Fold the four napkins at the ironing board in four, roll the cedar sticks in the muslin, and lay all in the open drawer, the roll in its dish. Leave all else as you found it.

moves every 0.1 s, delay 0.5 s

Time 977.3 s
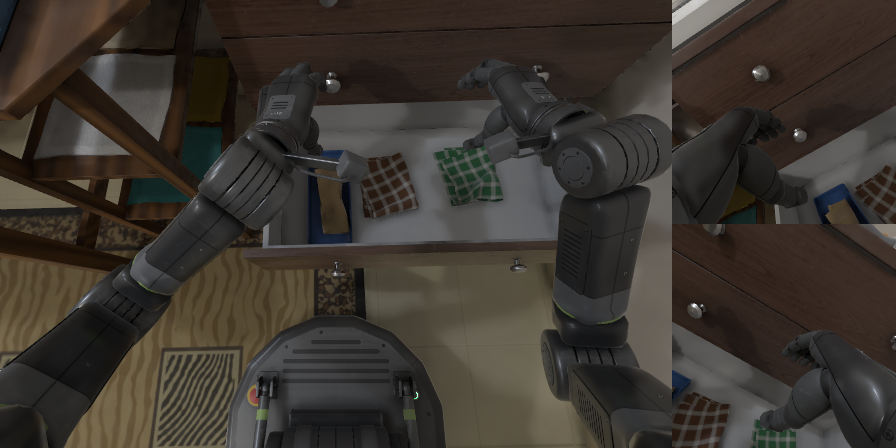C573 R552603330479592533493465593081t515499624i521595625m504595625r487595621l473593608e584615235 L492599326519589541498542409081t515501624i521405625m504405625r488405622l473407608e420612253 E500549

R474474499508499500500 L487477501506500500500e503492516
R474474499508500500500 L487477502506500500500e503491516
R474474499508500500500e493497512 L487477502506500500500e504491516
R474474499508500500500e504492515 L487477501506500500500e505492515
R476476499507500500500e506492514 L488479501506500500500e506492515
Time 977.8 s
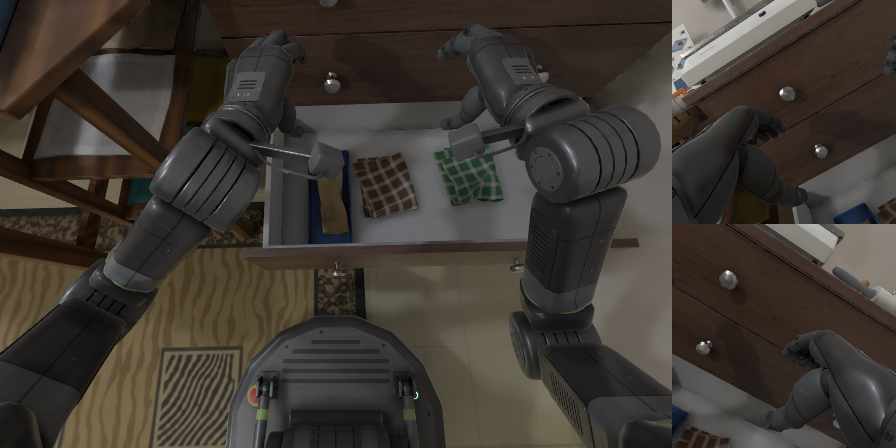C573 R539589331479587545493453588081t515499624i521595625m504595625r487595621l473593608e575616243 L485587327519585550498551414081t515501624i521405625m504405625r488405622l473407608e416609256 E500549

R479478500506500500500e501494512 L490481502505500500500e507492515
R483483500505500500500e501496508 L492486501504500500500e509494514
R487488499504500500500e508496504 L494491501503500500500e510496513
R492494499 L496495500e511497511
L497498500
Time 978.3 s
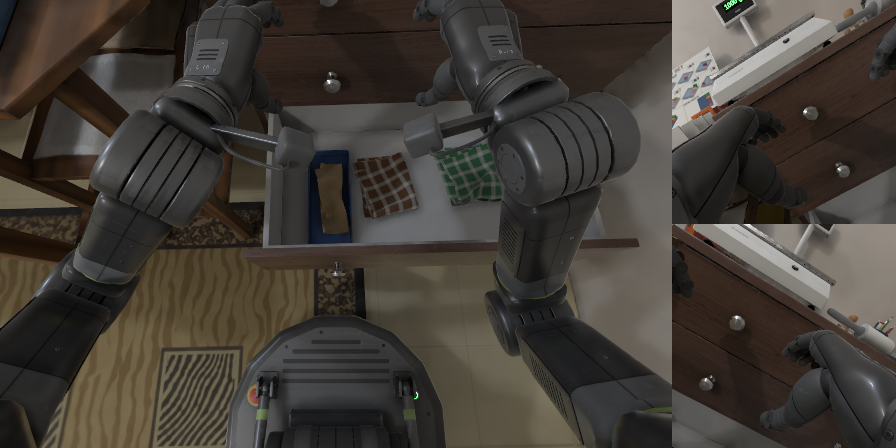C573 R527575331479580556493442581081t515499624i521595625m504595625r487595621l473593608e568614252 L480574328519579558497560420081t515501624i521405625m504405625r488405622l473407608e412605259 E500549

hold
hold
hold
hold
hold
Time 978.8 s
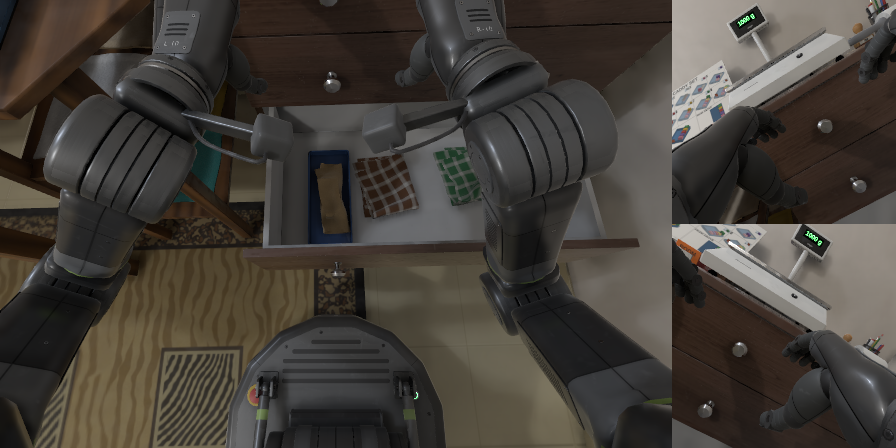C573 R520567331479575562493435576081t515499624i521595625m504595625r487595621l473593608e565611259 L477567329519575563497565424081t515501624i521405625m504405625r488405622l473407608e410603261 E500549

R498501500 L498502500
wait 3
R498497499 L498497499e517500507
R498489498501500500500e503493489 L498489498501500499500e525498501
R498479498e500484482 L498479498e531491493
R499472497501500500500e499476479 L498473498501499500500e533483489
R498468498e500471481 L498469498501500500500e533478490
R498473499500500500500e503473482 L498474499e529477490
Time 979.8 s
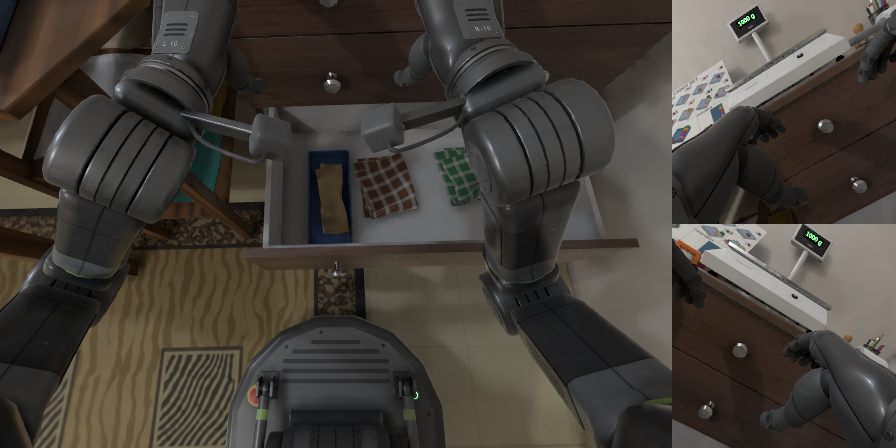C573 R520567331479575562493435576081t515499624i521595625m504595625r487595621l473593608e565611259 L477567329519575563497565424081t515501624i521405625m504405625r488405622l473407608e409603261 E500549

R498478501e505474482 L498478501500500500500e525477491
R499482500e507476480 L498482501e521476490
R499483500e507477480 L498483500e520477490
R499482500e506476482 L498483500e522477491
R498484501499500500500e505477483 L499484500499500500500e524478491
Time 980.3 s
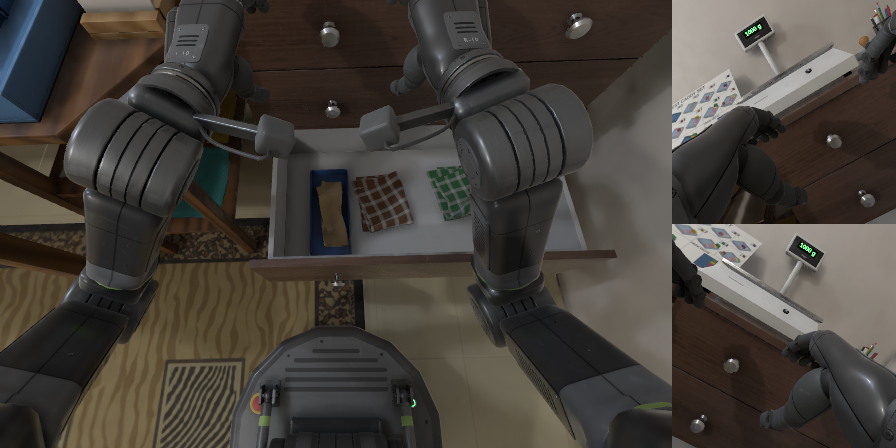C569 R519568338478574564493434575081t515499624i521595625m504595625r487595621l473593608e561614262 L476568336519574565498566425081t515501624i521405625m504405625r488405622l473407608e418610262 E500549

R498490501e506479479 L498490501e524480487
R498498501499500500500e506487481 L498498501499500500500e523488488
Re507496487 L498503500e520496495
R499504500 Le516500504
L499501501
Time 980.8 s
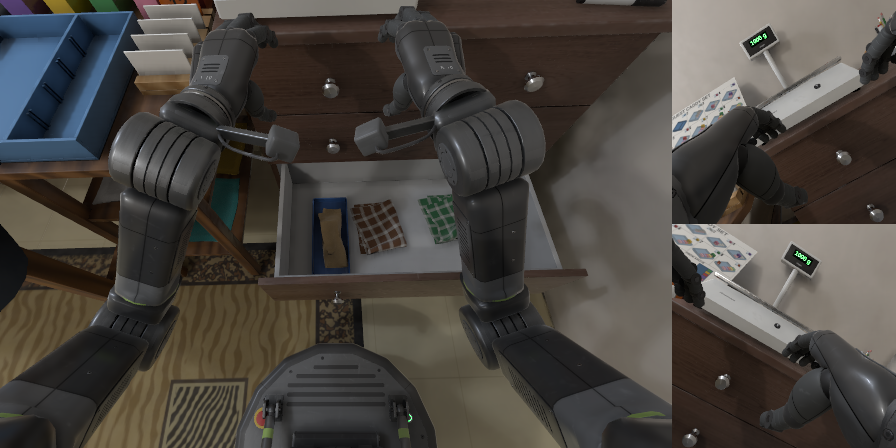C564 R519574349478574563494434575081t515499624i521595625m504595625r487595621l473593608e558617266 L476573346519574565497566425081t515501624i521405625m504405625r488405622l473407608e423616264 E500549

hold
hold
R498498499 L498498499
R498494499e508496496 L498494499e515494505
R498487498e507489494 L498488498e517488502
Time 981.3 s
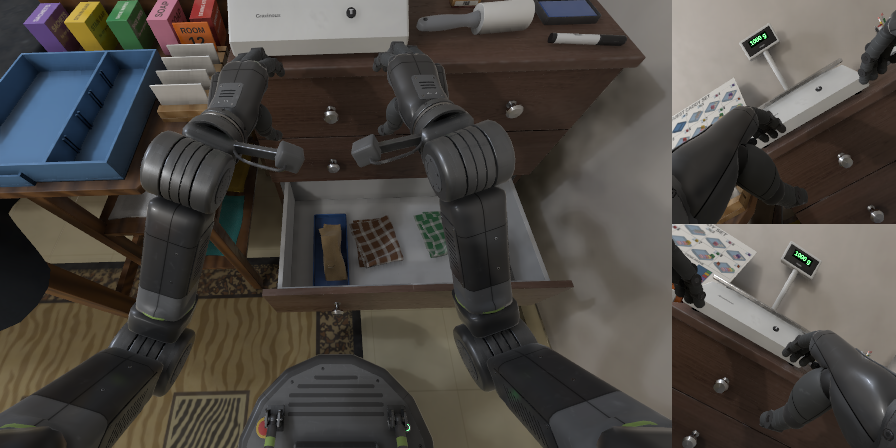C561 R519581354478575562494435576081t515499624i521595625m504595625r487595621l473593608e556620265 L476580352519575563497565424081t515501624i521405625m504405625r488405622l473407608e428620263 E500549

R499481498501500500500e508481491 L498482498e518480499
R498478498e509476490 L498478498501500499500e517475498
R498474499e508473492 L498474499e518472500
R498472499e508472495 L499473499e518470502
R499475499e509473493 L499475500e516471502
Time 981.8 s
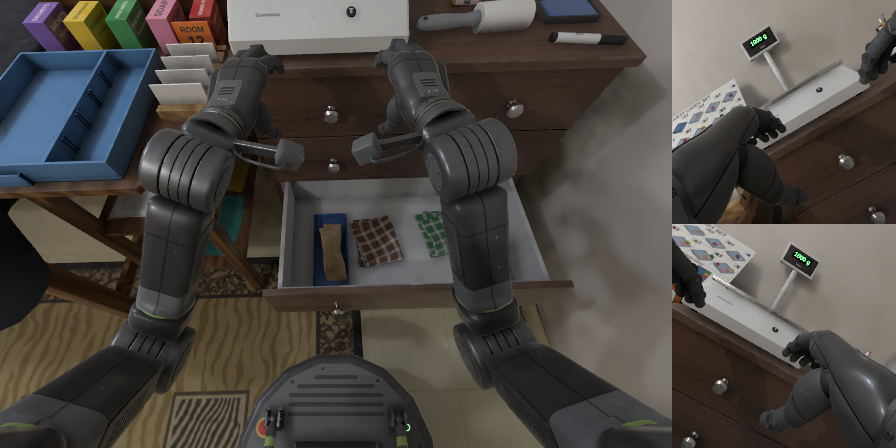C561 R519580354478575562494435576081t515499624i521595625m504595625r487595621l473593608e556620265 L476579352518575564497565424081t515501624i521405625m504405625r488405622l473407608e429620263 E500549

R499479499e510475491 L498479500e514472500
R499480500e510476491 L498480499e514473499
R498479500e510476492 L498480499e514473500
R498480500e511476492 L498480500e514473500
R498480499e511476492 L498480500e514473500
